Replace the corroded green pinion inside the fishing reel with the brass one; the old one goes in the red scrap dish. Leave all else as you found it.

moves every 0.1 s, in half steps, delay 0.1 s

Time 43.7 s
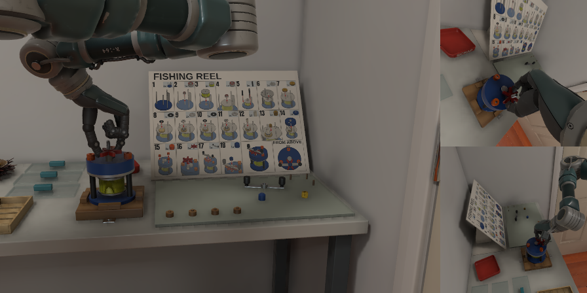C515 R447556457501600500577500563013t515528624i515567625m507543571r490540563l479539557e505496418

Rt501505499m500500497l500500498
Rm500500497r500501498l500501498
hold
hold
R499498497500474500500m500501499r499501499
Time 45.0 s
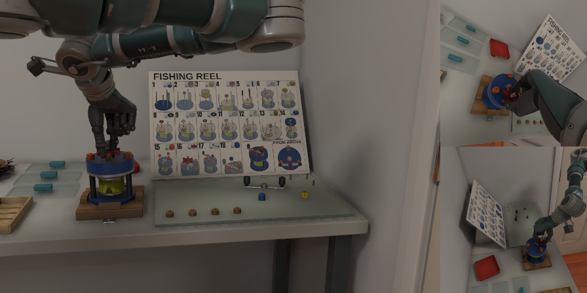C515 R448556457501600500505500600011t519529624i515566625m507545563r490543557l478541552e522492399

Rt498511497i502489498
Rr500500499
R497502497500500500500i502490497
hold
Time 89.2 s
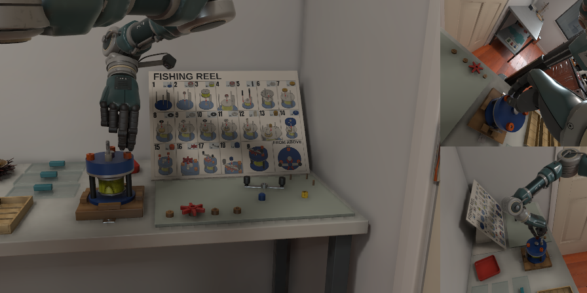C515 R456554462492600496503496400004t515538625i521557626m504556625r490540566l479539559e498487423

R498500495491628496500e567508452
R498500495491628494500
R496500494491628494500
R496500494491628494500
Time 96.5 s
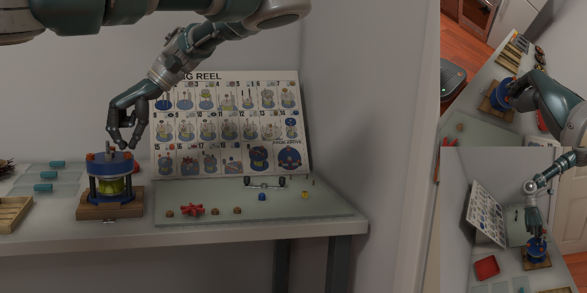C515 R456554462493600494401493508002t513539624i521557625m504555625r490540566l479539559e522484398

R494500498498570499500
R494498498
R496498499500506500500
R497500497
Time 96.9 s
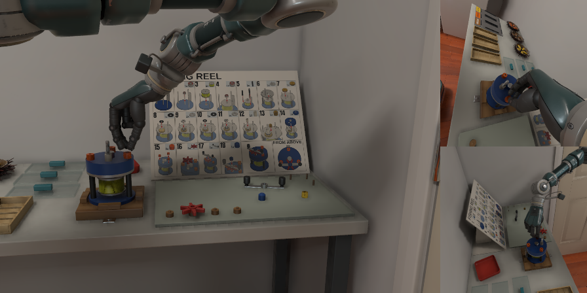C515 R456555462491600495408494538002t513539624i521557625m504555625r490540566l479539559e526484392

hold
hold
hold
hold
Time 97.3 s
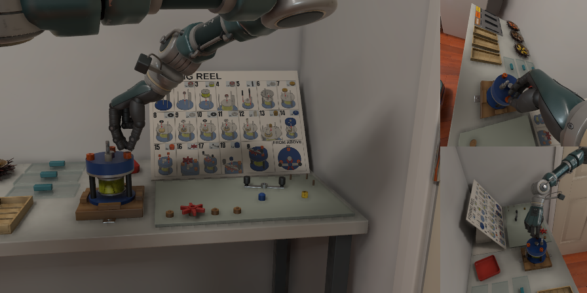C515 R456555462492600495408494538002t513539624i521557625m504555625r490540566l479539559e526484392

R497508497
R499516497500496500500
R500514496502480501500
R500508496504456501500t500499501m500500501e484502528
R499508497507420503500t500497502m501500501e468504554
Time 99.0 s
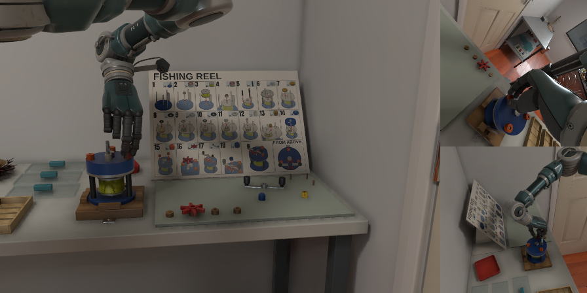C515 R456557462491600496550501413007t513535625i522557626m503557625r490540566l479539559e493483426

R498498499511374504500t502514496i497497498m502496500
R499498497509374504500t503515495i497498498m501495499
R498502499509376504500i499500499m500495497e542480470
R498502499509376504500t502508498i501503501m499495496
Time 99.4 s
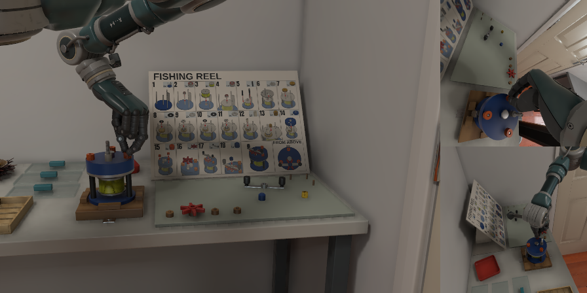C515 R456556462492600496600508495000t514541623i519555624m505556627r490540566l479539559e498476422

R499502497510376506500
R497504497510374508500t499496501i502502502m499500499
R497504497510374506500t498492502i503501502e594528411
R497504497510376506500t497489502i503500502m500502501
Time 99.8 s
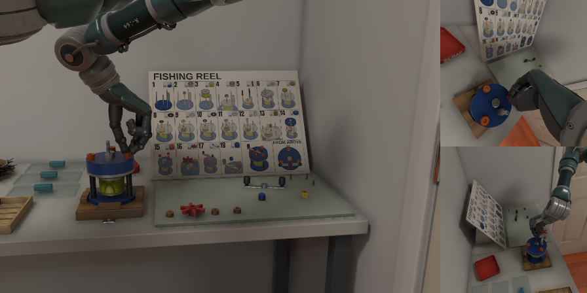C515 R455556462491600495567509574000t515541624i521558626m504555625r490540566l479539559e514477408

R498504495510378506500t497487502i501499500m501502502
R499504493509392506500t497486502i499499499m501501501
R499504491509408506500i498500499m500499500
R498500495507422505500t500502499i498499498m500498498
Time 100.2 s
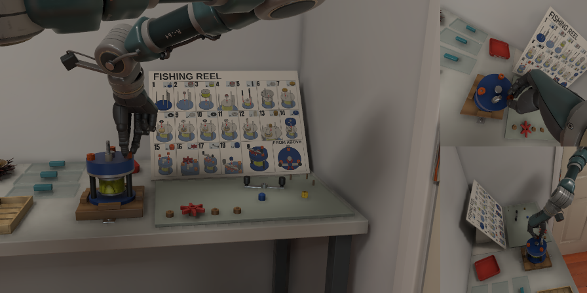C515 R456557462493600495493504600014t513528626i522558626m504557626r490540566l479539559e526482392

R499498497505446504500t501509499i498499498m500496498
R498496499503472503500t502510499i498497498m500495498
R497488497499502502500i499495498m500495498
R497480497498528499500t501508498i500495499
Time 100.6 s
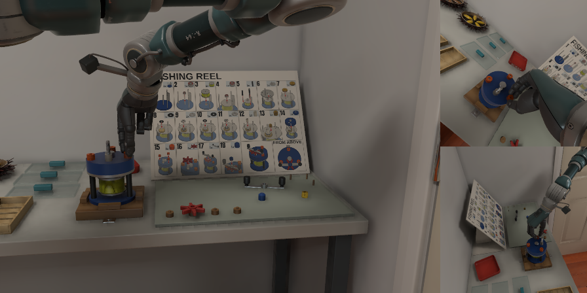C515 R456556462492600496461501592008t514534625i520557625m504555625r490540566l479539559e528483389

R497482497494558498500t502510497i501497500m501497498e495510513
R496490499493582495500t500503499i501502502m501500500e484512534
R497498501491600494500t500498500m500503501e470502559
R499498504492614493500t499497501m500503502
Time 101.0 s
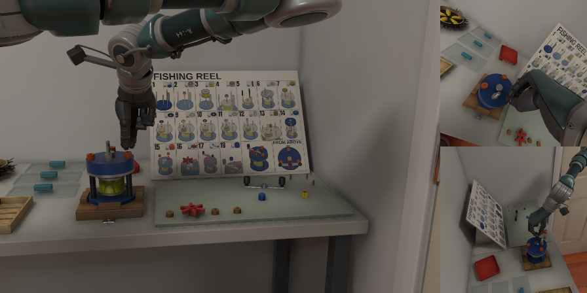C515 R455554461492600495503505600000t515541623i521555625m505553624r490540566l479539559e524484395

R499498504492624493500i500501500
R499500502490628492500e417486598
R500498500490628492500
R501496498490628492500
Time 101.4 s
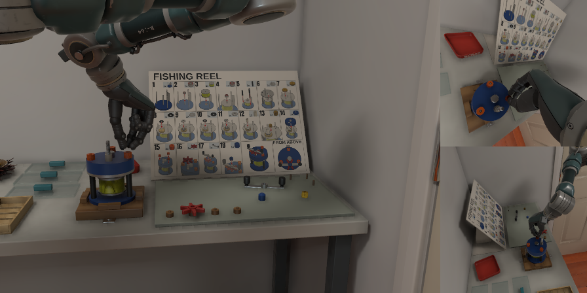C515 R455554462491599496577510563003t514538624i521557625m504555625r490540566l479539559e509482414

R501498496488630493500e423496562
R501500496488630493500e431474548
R501498498490630492500e438466537
R501496498490628492500e453482526
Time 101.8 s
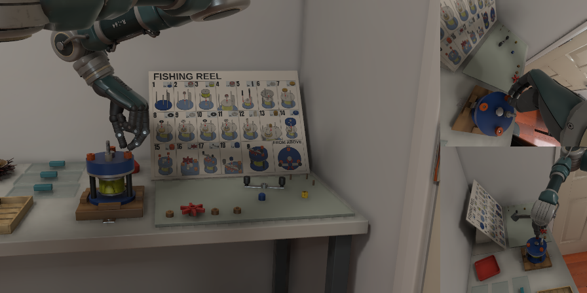C515 R456554462491600496597508478003t514538624i521557625m504555625r490540566l479539559e495479424

R501494498490628494500
R500498496489628496500
R500500496491628496500
R500500496491626494500
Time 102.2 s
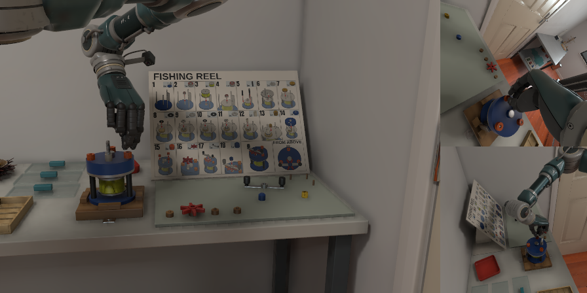C515 R456554462492600496553501415003t514538624i521557625m504555625r490540566l479539559e493480426

R500498494491626494500e543514474
R499500493490626494500
R498498495491628494500
R496500494491628496500
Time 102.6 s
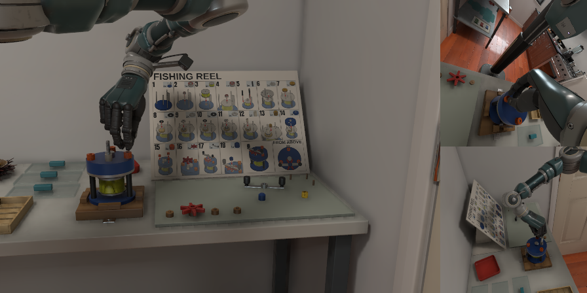C515 R456554462493600495457493410003t514538624i521557625m504555625r490540566l479539559e504484418

R496498494491628496500
R495498496491628494500
R495498496491624494500
R495502496493614495500
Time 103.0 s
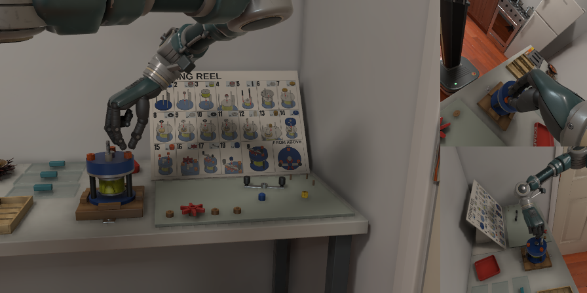C515 R456554462493600495403492478003t514539624i521557625m504555625r490540566l479539559e520485402

R495504496495604496500
R494502498498570499500
R494498498500532500500
hold
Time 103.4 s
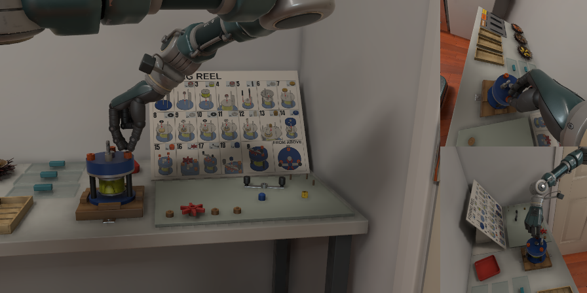C515 R456554461491600496408494538003t514539624i521557625m504555625r490540566l479539559e526484392

hold
hold
hold
hold
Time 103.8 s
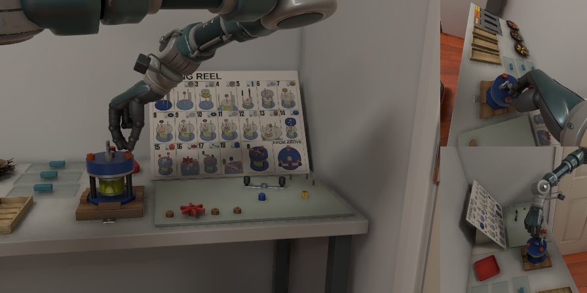C515 R455555462492600496408494539003t514539624i521557625m504555625r490540566l479539559e526484392

hold
R499508497
R500516496500496500500
R500514496502478501500
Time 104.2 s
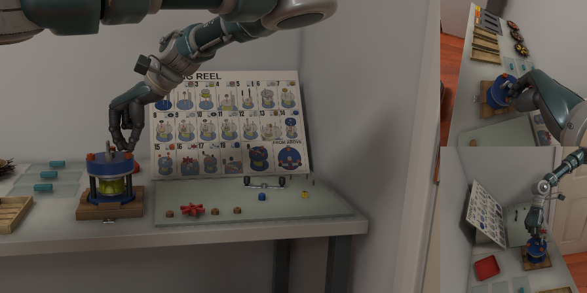C515 R456556462492600496408494538002t514539624i521557625m504555625r490540566l479539559e526485392

R501506496504454501500t500499500
R501506498506420502500t500498501m499500500
R501506498507392503500t500496501m499500499e447504578
R499506497509376506500t499494501
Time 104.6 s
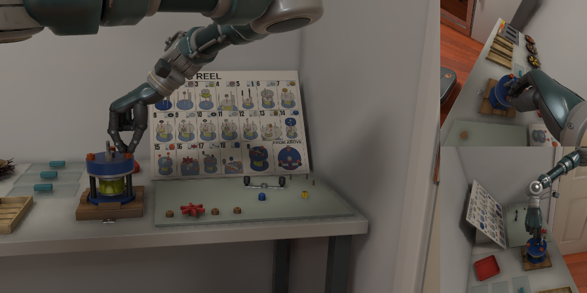C515 R456556461492600496401492489001t516540624i521557625m504556625r490540566l479539559e520486402

R500506500509374506500t498492502
R500506500509374506500t497489502
R500506500509372506500t496489503m501500501
R500504496509372504500t497493501e424494560
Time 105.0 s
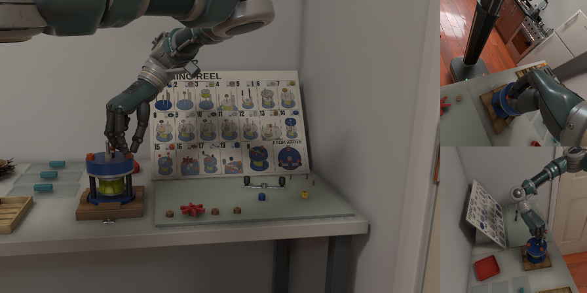C515 R456557462491600496445492417011t514531626i521558626m504555625r490540566l479539559e505487418

R500500496511372504500t500504499i501499499m501501502
R501498498511372504500t501508498i501497499m501502502
R500500500509374504500i501496499
R500498500509374504500t501508498i500496499m500502500e470474516
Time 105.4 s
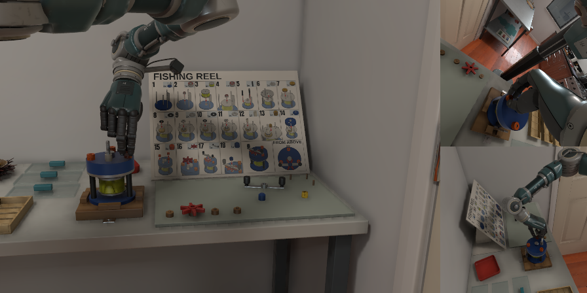C515 R456557462491600496531499405008t513534625i522557625m505556626r490540566l479539559e494484425

R498498499509376504500t502511497i499497499m499501499
R498500499509376504500t503514496i498498499m498500498
R496500499509376504500t503514496i497499500m498498498
R497502497509374504500t502509498i498502501m500499499
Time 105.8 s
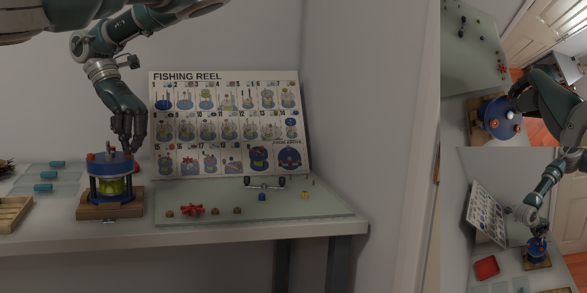C515 R456556463492600496593506463000t515542623i520555625m503556624r490540566l479539559e494479425

R500502496509374506500t501504500i499503502m501499501e546478467
R500502496509376506500
R500504496510376506500t499494501i503500500
R499504493510376506500t498491500i504501499
